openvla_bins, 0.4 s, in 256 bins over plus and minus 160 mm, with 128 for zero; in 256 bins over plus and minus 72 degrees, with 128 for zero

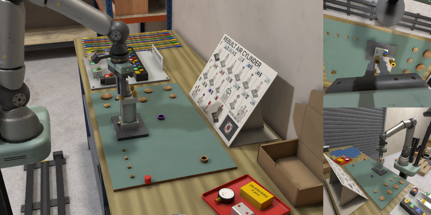R -146 -58 1376, 0 87 49, -53 -41 74, 13. Base. Camera 1667, -1 -87 -49

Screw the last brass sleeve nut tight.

128 128 128 128 131 130 24 128 128 128
